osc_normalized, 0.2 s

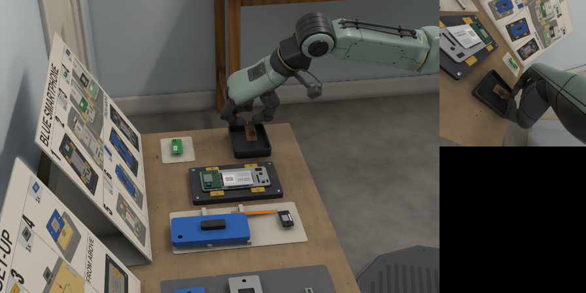R 533 106 39, 11 -32 -94, 95 31 0, 5, tips 22 38 129, 24 70 130, 8 53 79, -13 51 70. Base. Camera 336 1304 756, 18 -82 -54, -98 -20 -2

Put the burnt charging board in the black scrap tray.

[0.004, -0.002, -0.031, 0.000, 0.000, 0.000, 1.00, 0.000, 0.000, 0.000, 0.000, 0.000, 0.000, 0.000, 0.000, 0.000, 0.000, 0.000, 0.000, 0.000, 0.000, 0.000]
